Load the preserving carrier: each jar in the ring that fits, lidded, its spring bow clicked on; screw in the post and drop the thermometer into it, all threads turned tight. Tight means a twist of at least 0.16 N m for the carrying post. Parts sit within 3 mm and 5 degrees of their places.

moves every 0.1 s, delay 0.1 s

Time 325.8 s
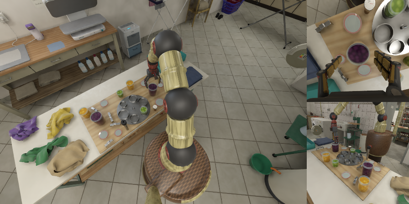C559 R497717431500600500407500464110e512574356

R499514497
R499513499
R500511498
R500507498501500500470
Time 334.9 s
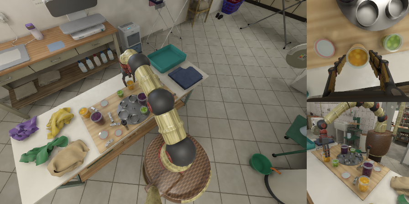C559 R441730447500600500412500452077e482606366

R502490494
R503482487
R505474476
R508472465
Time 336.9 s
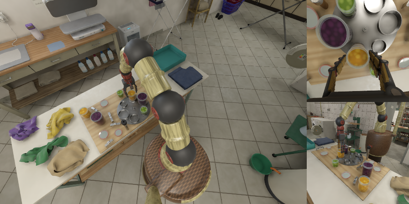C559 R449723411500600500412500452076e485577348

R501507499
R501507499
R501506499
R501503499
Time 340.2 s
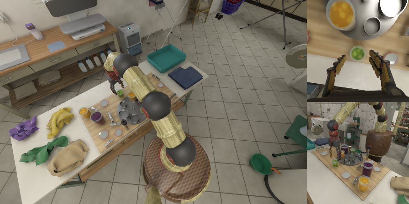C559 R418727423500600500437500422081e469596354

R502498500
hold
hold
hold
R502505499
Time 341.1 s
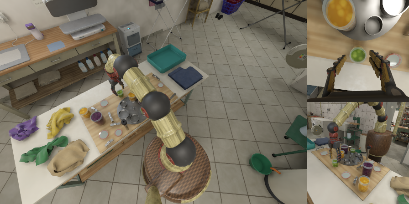C559 R418732424500600500437500422082e469599355

R502507499500500500471
R501503499
hold
hold
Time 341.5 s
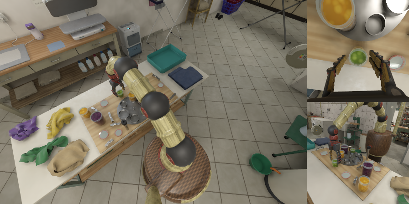C559 R418736423500600500437500422081e468602356

hold
hold
hold
R502499500
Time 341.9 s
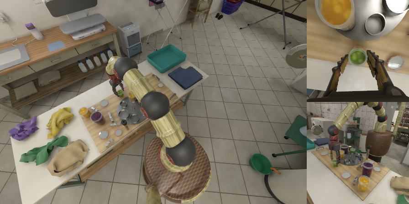C559 R418736423500600500437500422063e468602356

hold
hold
R504489495500498501500
R506478487500497501500
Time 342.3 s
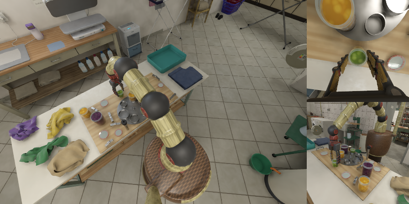C559 R418736424500600500437500422062e468602356

R510471475501494500500
R515472462500490499500
R518481455499488500500
R518490454499488500500
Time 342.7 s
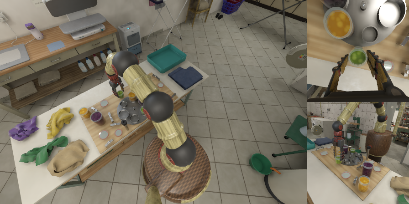C559 R422727413500600501445501416062e471588348

R516498460499489499500
R512500471499492499500
R507500485499496500500
hold
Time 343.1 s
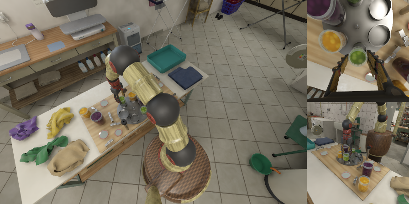C559 R429726396500600501459501409062e474578341

hold
hold
R501502499
R501506499
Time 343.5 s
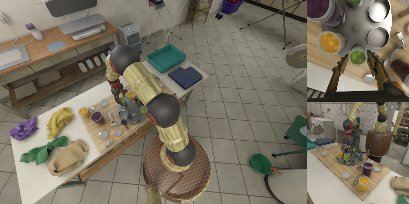C559 R429726395500600500460500408062e474578341

R501508499
R501507500
R502507500
R502508500
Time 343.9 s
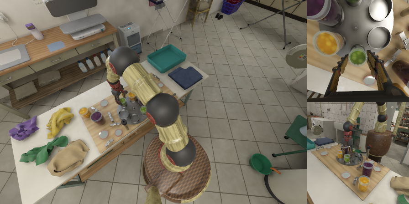C559 R429730395500600500460500408062e473581342

R502508499
R501507499
R501503500
R501501500
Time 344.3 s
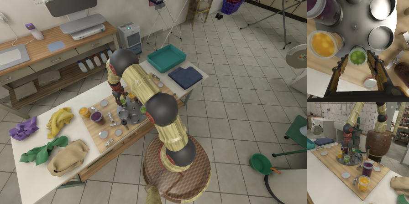C559 R429734395500600500460500408062e472583343

hold
hold
R501499500500500500512
hold
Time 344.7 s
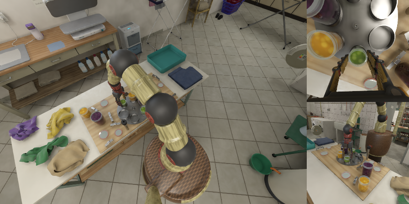C559 R429735395500600501460500408062e471584344

hold
hold
hold
hold
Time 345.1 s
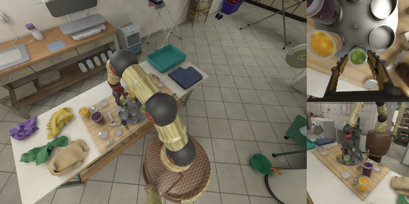C559 R429735396500600500460500408069e471584344

R502498499
hold
R501496500
R500487499
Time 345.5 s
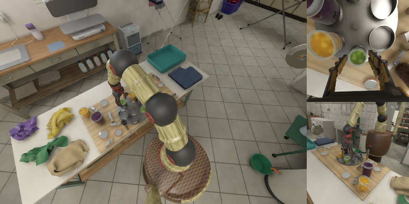C559 R429735395500600500460500408074e471584344

R497477498500500500522
R489474496
R480477492500501500500
R467481489500502500500
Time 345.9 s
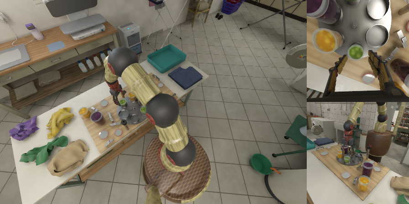C559 R425726394500600501460501409075e471580341

R455484486500502500500
R450485484500502500500
R451486483500503500500
R451485483500503501500
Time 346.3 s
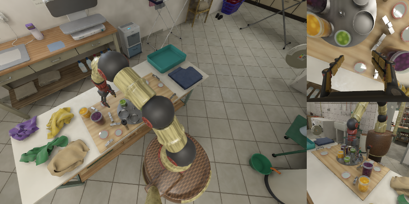C559 R405720388501600501456501410096e464580335

R452486483499502501500
R450489484500502501500
R449495483500503501500
R449501482
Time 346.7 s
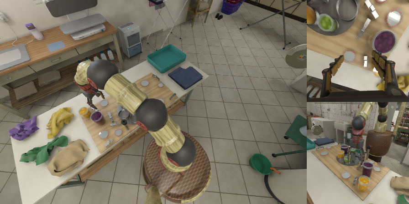C559 R383715381500600501453501412096e454585330

R450506483500502501500
R451510484500502501500
R454510484500502501500
R463508487500502501500
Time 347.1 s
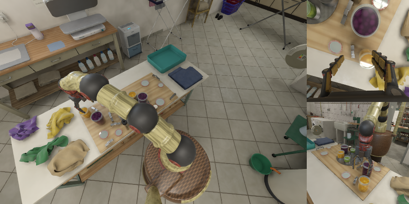C559 R361719374501600500450501413096e443598327

R474506490
R488502495500501502500
hold
R502497501
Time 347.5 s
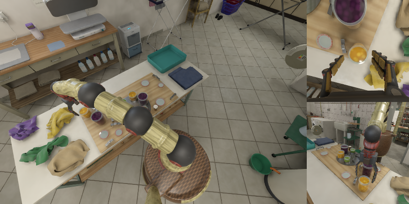C558 R351722370500600500448500415096e437609324

hold
R502500499
R501505499
R501510499
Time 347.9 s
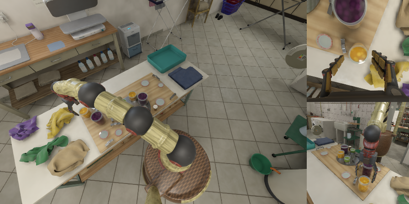C559 R351722370499600500448500415096e436609325

R501513499
R501512499
R502510499
R502506500500500500470
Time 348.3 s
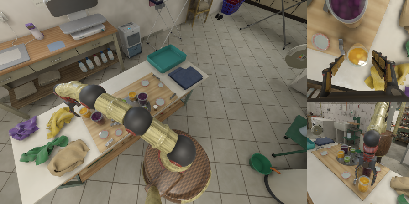C559 R351728370500600500448500415096e435613325

R502501500
R502500499
R502499499
hold
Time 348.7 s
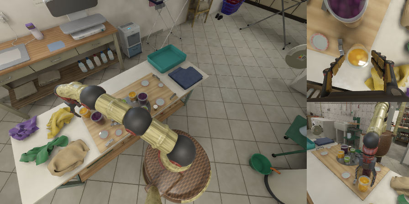C559 R350730370500600500448500415090e435615325

hold
hold
hold
hold
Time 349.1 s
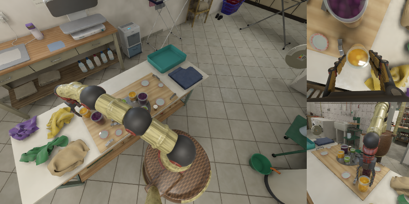C558 R350730370500600500448500415077e435615325

hold
hold
R503498500
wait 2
R505486499
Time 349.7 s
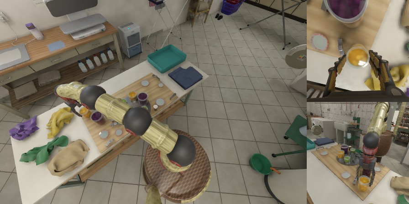C558 R351730370500600500448500415076e435614325

R508473499
R513456499
R521446498
R524443497
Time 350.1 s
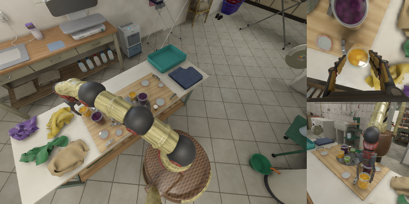C559 R354722370500600500448500415076e439605324

R525447497
R527459497
R530471497
R540484496
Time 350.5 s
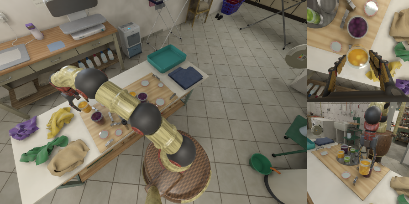C558 R364701369499600501448500415076e447585321

R549491496
R556495494
R557494494
R556495494
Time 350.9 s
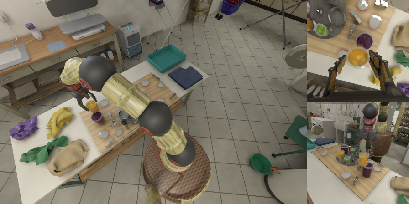C559 R384698367499600501448500415076e460571319

R555497495
R555500495
R556503495
R556505494
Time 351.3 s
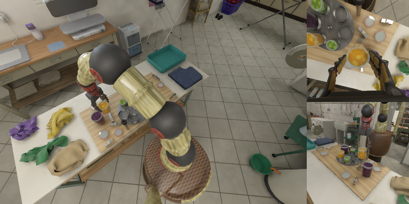C558 R407698365499600501448500415076e472560317

R555506494
R555506494
R555507494
R553508495
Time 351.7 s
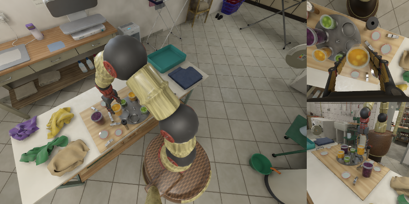C558 R431702362499600500448500415076e484554315

R550511495
R540519496
R530527497
R520528498
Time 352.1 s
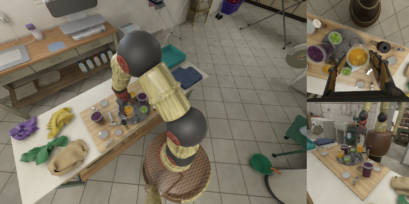C558 R452711360499600500448500415076e490555318

R512523499
R507512499
hold
R502496499
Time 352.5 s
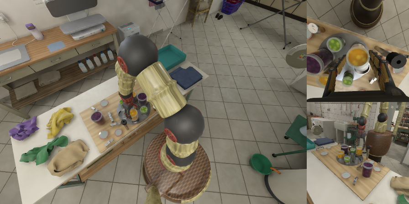C559 R457720360500600500448500415076e489558321

hold
R501498500
R501502500
R501506500
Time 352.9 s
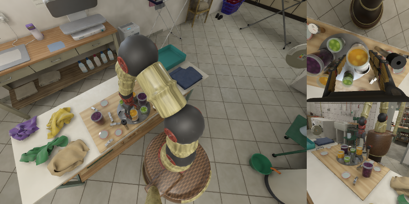C558 R457720360500600500448500415076e489558322

R501507500
R501506500
R502507499
R502507499
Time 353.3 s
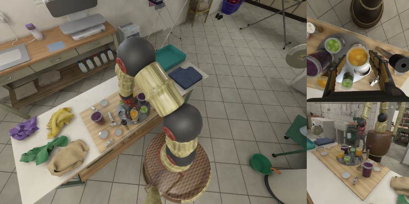C559 R457724360500600500448500415076e487561323

R501507500
R501506500
R502504499
R502501500
